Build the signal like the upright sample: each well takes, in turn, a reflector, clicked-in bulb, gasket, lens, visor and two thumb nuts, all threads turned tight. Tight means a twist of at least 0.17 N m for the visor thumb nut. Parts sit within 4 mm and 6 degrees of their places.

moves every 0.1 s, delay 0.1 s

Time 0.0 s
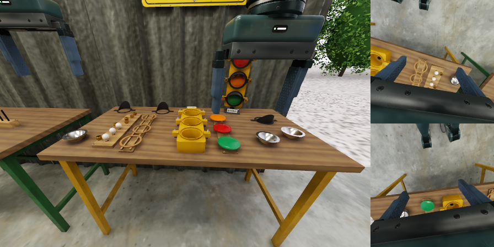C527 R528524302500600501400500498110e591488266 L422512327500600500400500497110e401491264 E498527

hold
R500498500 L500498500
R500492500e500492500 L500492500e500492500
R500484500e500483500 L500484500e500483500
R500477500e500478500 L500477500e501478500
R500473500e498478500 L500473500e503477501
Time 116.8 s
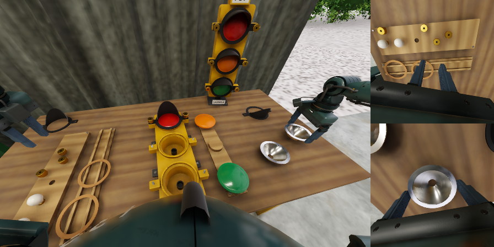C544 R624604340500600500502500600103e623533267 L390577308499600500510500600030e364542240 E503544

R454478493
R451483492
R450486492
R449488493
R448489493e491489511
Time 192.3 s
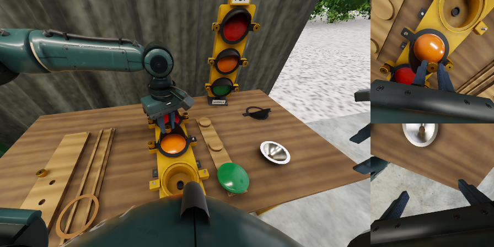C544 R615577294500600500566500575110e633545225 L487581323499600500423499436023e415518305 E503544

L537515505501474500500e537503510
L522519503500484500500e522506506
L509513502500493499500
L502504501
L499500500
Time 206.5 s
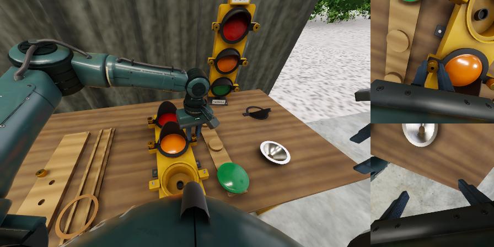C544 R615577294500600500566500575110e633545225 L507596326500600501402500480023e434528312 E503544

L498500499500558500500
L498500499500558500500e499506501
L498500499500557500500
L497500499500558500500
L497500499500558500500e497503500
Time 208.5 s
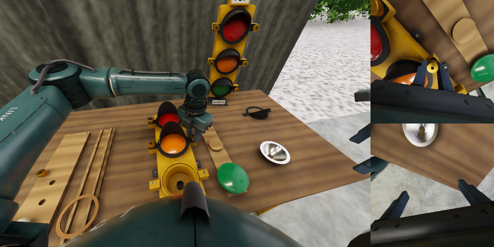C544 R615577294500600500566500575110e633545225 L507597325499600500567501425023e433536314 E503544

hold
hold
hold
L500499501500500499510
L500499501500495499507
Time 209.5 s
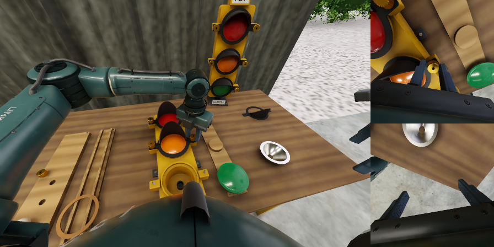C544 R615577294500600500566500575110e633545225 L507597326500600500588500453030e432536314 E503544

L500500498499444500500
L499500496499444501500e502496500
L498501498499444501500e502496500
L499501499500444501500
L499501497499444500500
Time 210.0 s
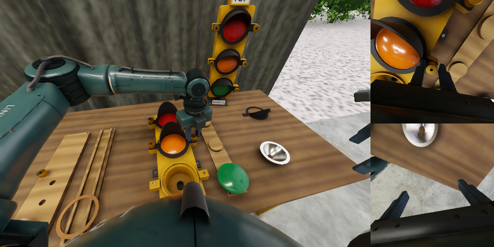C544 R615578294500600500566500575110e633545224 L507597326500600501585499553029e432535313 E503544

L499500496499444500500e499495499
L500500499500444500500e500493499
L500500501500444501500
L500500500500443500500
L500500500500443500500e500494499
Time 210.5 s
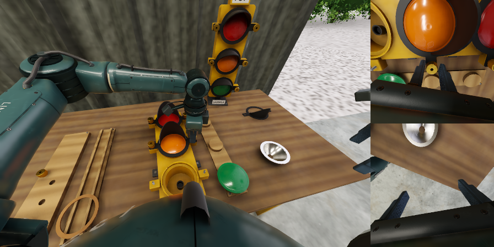C544 R615577294500600500566500575110e633545225 L507597326500600501497499600030e433532313 E503544

L500500500500444500500
L500500500500444500500
L500500500500444500500
L500500500500444500500e501493499
L500500500500443500500
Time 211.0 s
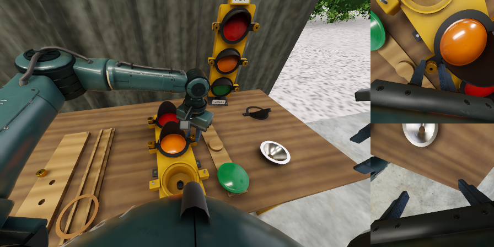C544 R615577294500600500566500575110e633545225 L507596326500600501412500547030e433530313 E503544

L500500498499444500500
L499500495499445500500e501494499
L499500497499443501500e502493499
L499501499499447501500
L499501497499468500471
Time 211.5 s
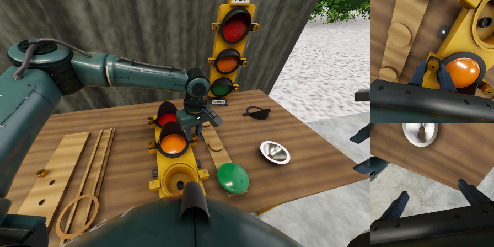C544 R615577294500600500566500575110e633545225 L507596326500600501415501448029e434527312 E503544

L499501497500488500500
hold
L499500499
L499500499499504500500
L499500499499523500500e501500500
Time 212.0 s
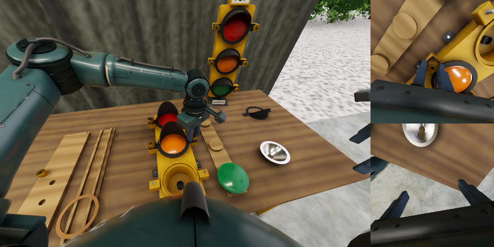C544 R615577294500600500566500575110e633545225 L507597326500600501426501433023e434526312 E503544

L499500499500543500500
L499500499500553500500
L499500499500555500500
L499500499500555500500e500505501
L498500499500556500500
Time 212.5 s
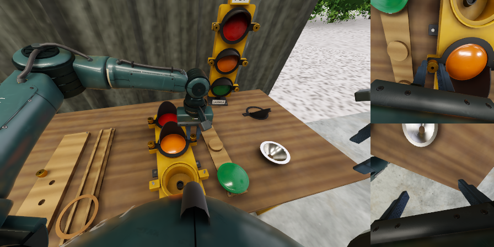C544 R615577294500600500566500575110e633545225 L507597326500600500400500508023e433529313 E503544

L498500499500556500500
L498500499500555500500e498503500
L497500499500555500500
L497500499500556500500
L497500499500556501500e500505501
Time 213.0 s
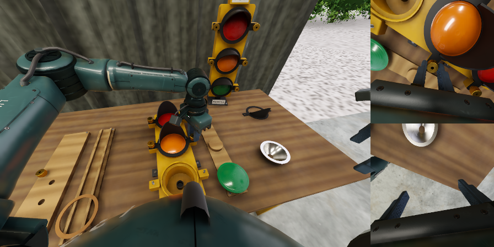C544 R615577294500600500566500575110e633545225 L507596326501600501455500589023e433531313 E503544

L497500500500555501500
L496500500500555501500e498502500
L496500501500555500500e498502500
L496500501500556500500e498502500
L497500501500556500500e498502500
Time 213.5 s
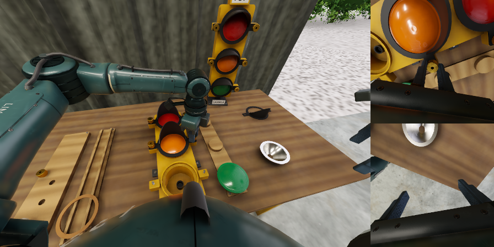C544 R615577294500600500566500575110e633545225 L507597325501600500552500585023e433533313 E503544

L497500501501555500500
L497500502501554500500
L497500502501555500500
L497500502501556500500e499501500
L498500502500556500500
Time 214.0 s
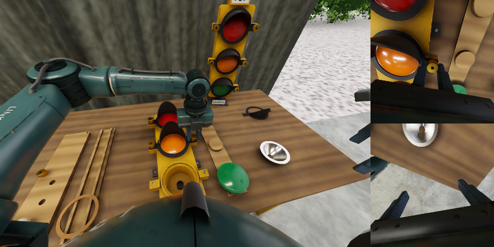C544 R615577294500600500566500575110e633545225 L507597325500600500600500502023e433536314 E503544

L498500501500554500500
L498500500500534500500
L498500501500513500500
hold
hold
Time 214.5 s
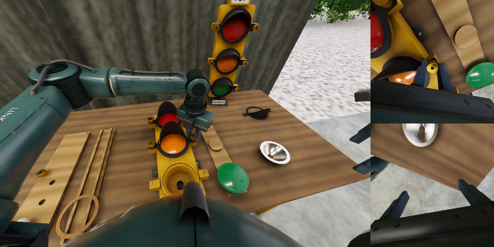C544 R615577294500600500566500575110e633545225 L507597325500600500583500445023e432537314 E503544

L499500501501501500510
L499500501501501500507
L499499501500501500500
hold
L500498500
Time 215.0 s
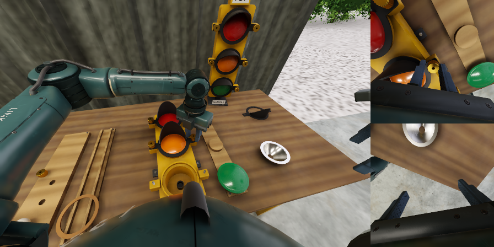C544 R615577294500600500566500575110e633545225 L507597326500600500583500444030e432537314 E503544

L500489500e500490499
L498478500500499500500
L485471497500492500500
L470469494500485500500
L457474493500479500500
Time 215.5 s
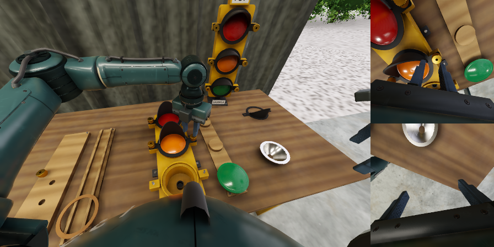C544 R615577294500600500566500575110e633545225 L502587325500600500587500451030e429532313 E503544

L451481492500475501500
L449487491500473501500e453491480
L447489490499473500500e453494476
L447491491499473500500e453497472
L448493491499473501500
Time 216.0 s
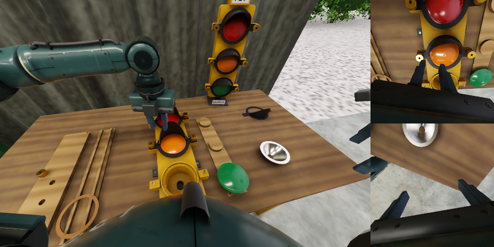C544 R615577294500600500566500575110e633545225 L476578321500600500600500496030e405527303 E503544

L448494491500472501500
L447495491500473500500
L446496491500473500500
L447496491499473501500
L448497491499473501500e471508458
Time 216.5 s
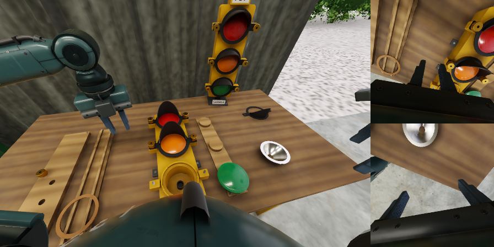C544 R615577294500600500566500575110e633545225 L447574316500600501589500546030e381529284 E503544

L448497491500473500500e474509455
L448498491500473500500e478513456
L448499492500473501500e483514459
L448500492499473501500
L448501491499473501500
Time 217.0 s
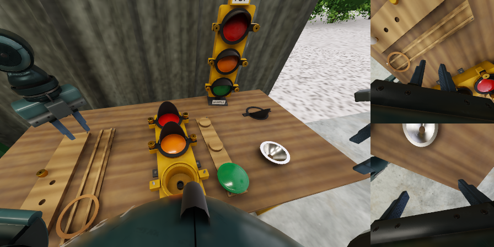C544 R615577294500600500566500575110e633545225 L418574311500600500554500584030e368536260 E503544

L448503491500474500500
L450504493500475500500
L461506494500479501500
L474507496500486501500
L487505498500494501500
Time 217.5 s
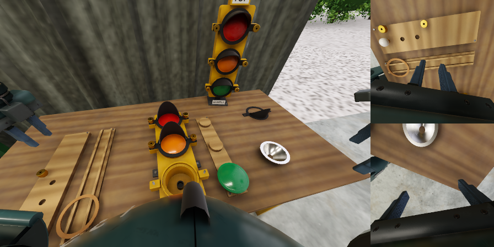C544 R615577294500600500566500575110e633545225 L393576307500600500513500599030e364543242 E503544

hold
L500500501500500500500
hold
hold
B499499501
B496495509
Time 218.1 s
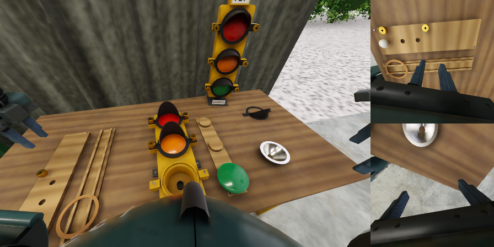C544 R615577294500600500566500575110e633545225 L390577307500600500509500600030e364543240 E503544

B491488524
B485479540
B480473551
B478470556
B479470555
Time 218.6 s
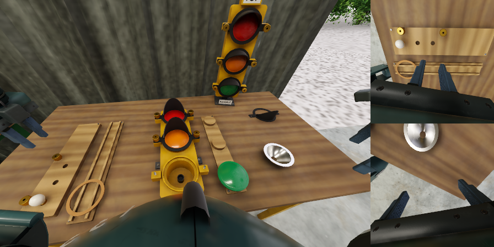C544 R615577294500600500566500575110e633545225 L391577307500600500509500600030e364543240 E503544

B482474547
B487481536
B493490520
hold
hold
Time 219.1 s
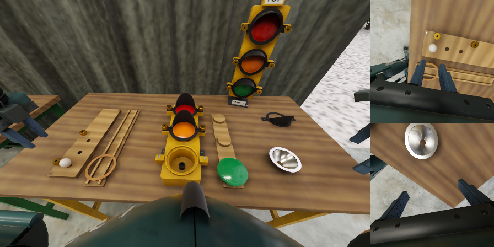C544 R615577294500600500566500575110e633545225 L390576307500600500509500600030e364543240 E503544

hold
hold
hold
hold
R495505503
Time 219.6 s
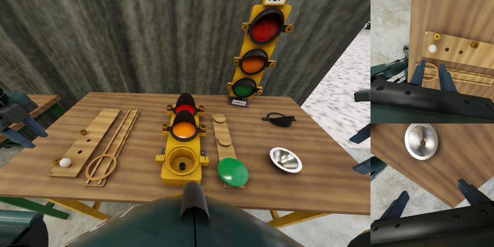C544 R615577294500600500566500575110e633545225 L391577307500600500509500600030e364543240 E503544

R489511507
R481519512
R474526516
R471530518
R471531519
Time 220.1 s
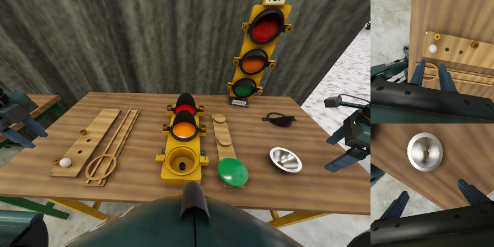C544 R606587300500600500566500575110e633542230 L391577307500600500509500600030e364543240 E503544

R472531518
R474529516
R480524512
R489517508
R495509504
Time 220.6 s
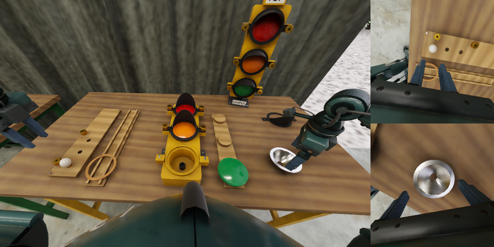C544 R593601308500600500566500575110e632536244 L391577307500600500510500600030e364543240 E503544

hold
R500500500
hold
R501501500
R503505501
R504509502
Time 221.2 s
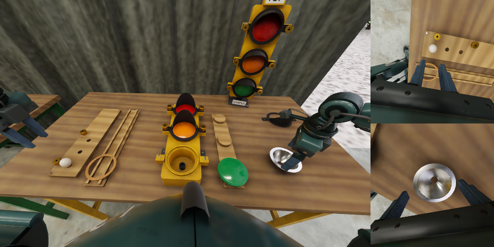C544 R593603309500600500566500575110e631536246 L391577307500600500510500600030e364543240 E503544

R503513502
R501515501
R500510500
hold
hold
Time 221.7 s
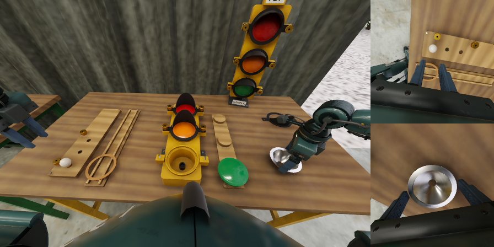C544 R594609309500600500566500575110e631537247 L391577307500600500509500600030e364543240 E503544

R500500500500500500497
hold
R500500500500500500497
hold
R500500500500500500497
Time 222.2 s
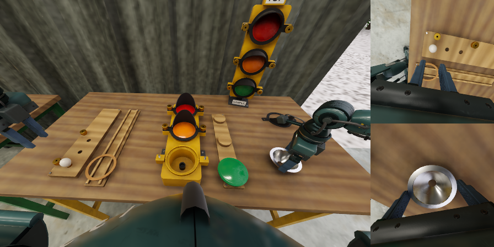C544 R594609309500600500566500575103e631537247 L391577307500600500509500600030e364543240 E503544

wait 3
R500489500500500500497
R498478500
R484471499
R469471498
R458474498
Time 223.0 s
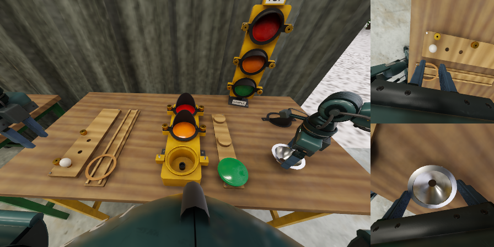C544 R591601309500600500567500575103e631535247 L391577307500600500509500600030e364543240 E503544

R453479498
R452483498e485479531
R451484498
R451485497
R450487497
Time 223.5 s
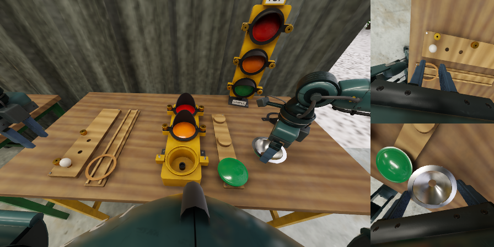C544 R566590308500600500566500575103e624526262 L391577307500600500510500600030e364543240 E503544

R450488498e470480534
R450489498e467480533
R450490498e464483532
R449492497e461485530
R449493497e458487528
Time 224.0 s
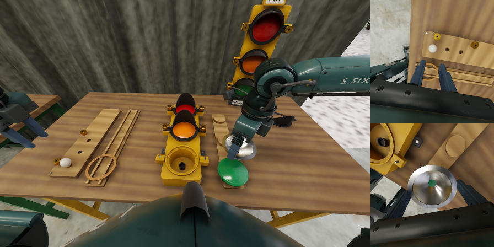C544 R539584307500600500566500575103e608516281 L391577307500600500510500600030e364543240 E503544

R449494497e456489525
R449497498e454492523
R449500498e453495521
R451506498e453498518
R455512497e456504516
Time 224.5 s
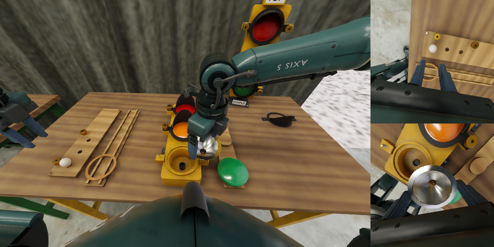C544 R511581306500600500566500575103e583510295 L391577307500600500509500600030e364543240 E503544

R468518498e468509512
R483519499e481510508
R494513500e492506504
hold
hold
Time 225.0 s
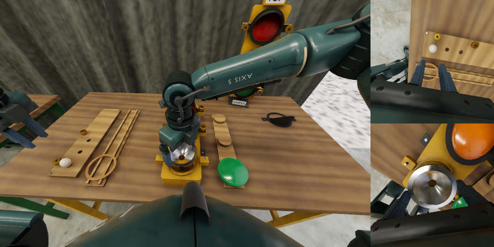C544 R496589306500600500566500575103e568513300 L391577307500600500510500600030e364543240 E503544

hold
hold
R501506501
R502513501
R502516501
R502515500
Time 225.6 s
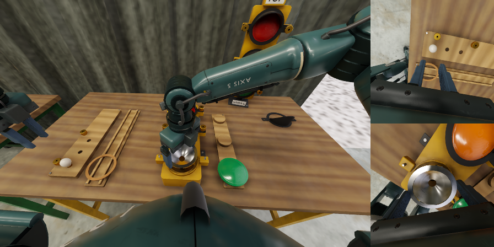C544 R497592306500600501566500575103e568515301 L391577307500600500510500600030e364543240 E503544

R501514500
R500512500
R500507500
R500503499500500500507
hold
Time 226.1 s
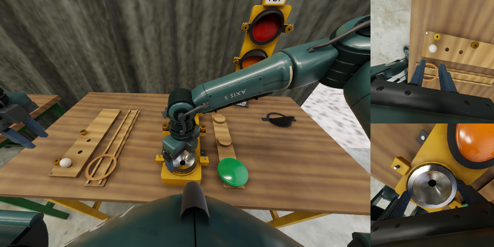C544 R497599306500600501566500575103e567518302 L391577307500600500509500600030e364543240 E503544

R500500500
hold
hold
hold
R500490500 L500507501500500500516
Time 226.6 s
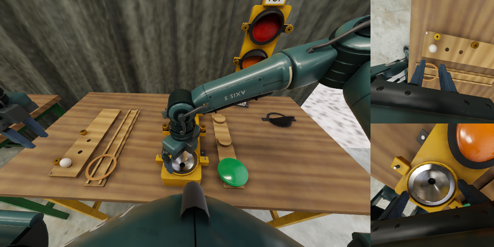C544 R497599306500600501566500575110e567518302 L391577307500600500509500600030e364543240 E503544

R503479500 L499515501
R518475499 L498525501
R536476497 L498534502
R547480496 L498538503
R551484495e550492476 L498537503
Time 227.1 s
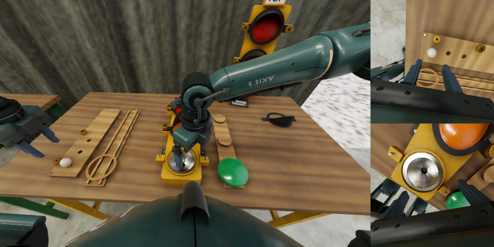C544 R508589305500600501566500575110e576513299 L390589308500600500510500600046e364544238 E503544

R552488495e549497473 L498528503
R553490495e550501469 L499519502
R553491495e548505466 L500509501
R553491495e546508462
R553492495
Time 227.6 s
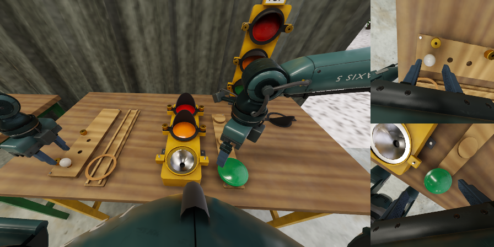C544 R536582302499600501566500575110e604513282 L389601309500600500510500600046e364544238 E503544

R553493495
R554493496
R553494496
R554494495
R554494495
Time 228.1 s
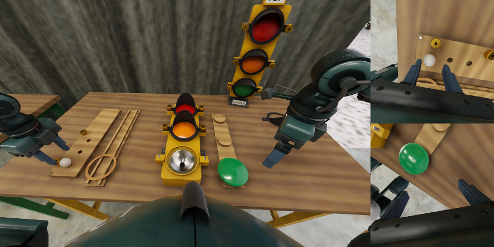C544 R565578299499600501566500575110e625523258 L389600309500600500510500600046e364544238 E503544

R554495496
R554495497
R554496496
R554497496
R554498496
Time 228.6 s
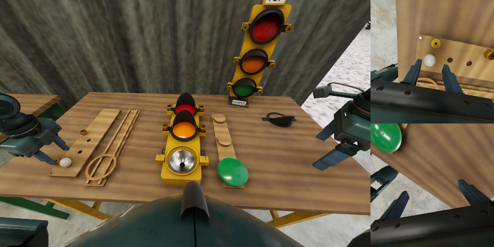C544 R594576295499600500566500575110e633537236 L389600309500600500510500600046e364544238 E503544

R552500496
R541503497
R529505498
R515503499
hold
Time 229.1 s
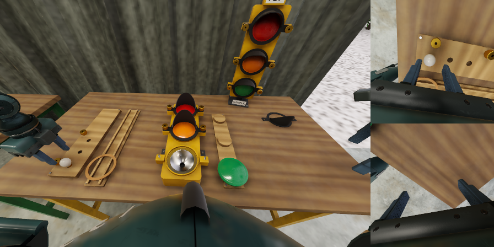C544 R615577293499600500566501575110e633544225 L389600309500600500510500600046e364544238 E503544

hold
L500500500500500499500
hold
hold
hold
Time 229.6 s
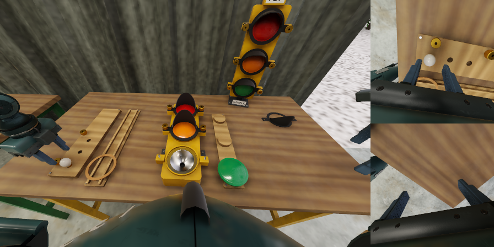C544 R615577293500600500566500575110e633545224 L389600309500600500510500600046e364544238 E503544

hold
L501506497
L502512494500500501500
L501515495
L500515498
L500514500
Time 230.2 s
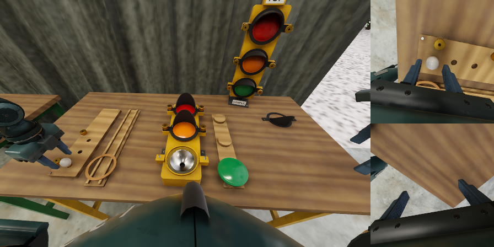C544 R615577293500600500566500575110e633545224 L389605308500600500510500600046e364544237 E503544

L500511500
L500506500
hold
hold
L500500500501500500494
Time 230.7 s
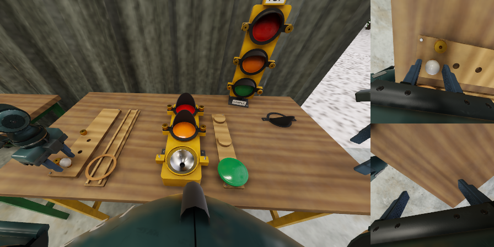C544 R615577293500600500566500575110e633545224 L389609307500600500510500600046e364544237 E503544

hold
L500500500500500500494
L500500500499500500494
hold
L500500500500500500494
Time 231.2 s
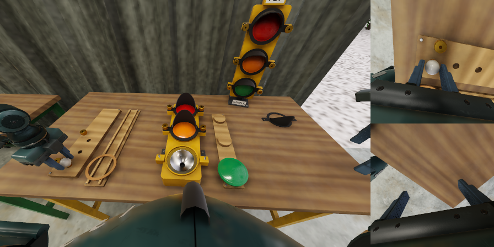C544 R615577293500600500566500575110e633545224 L389609307500600500510500600034e364544237 E503544

hold
L500500500500500500494
hold
L500500500500500500494
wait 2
L500489500
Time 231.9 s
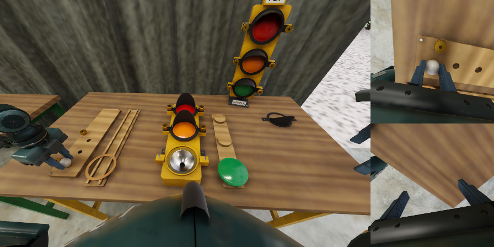C544 R615577293500600500566500575110e633545224 L389609308500600500510500600029e364544237 E503544

L503478500
L519472500
L536472500
L547475500
L550480499
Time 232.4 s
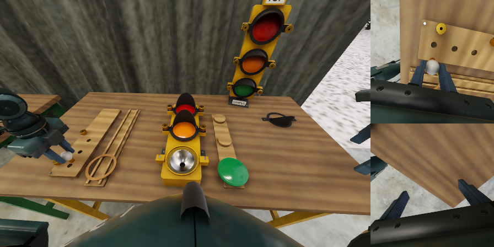C544 R615577293500600500566500575110e633545224 L400597307499600501510500600029e364543240 E503544

L552484499
L554485500
L554487500e512489545
L554488500499500500500e515486548
R500501500 L553489500e521486550
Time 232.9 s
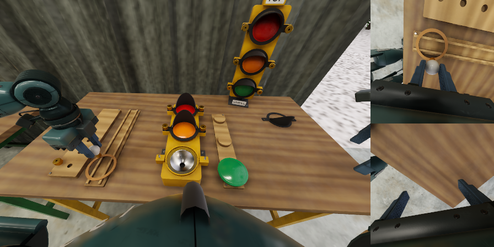C544 R615577293500600500566500575110e633545224 L429589307499600501510500600029e367540260 E503544

L554490500e526486550
L555491500e533485550
L555493500e538485548
L555494500500500500500
L555495500
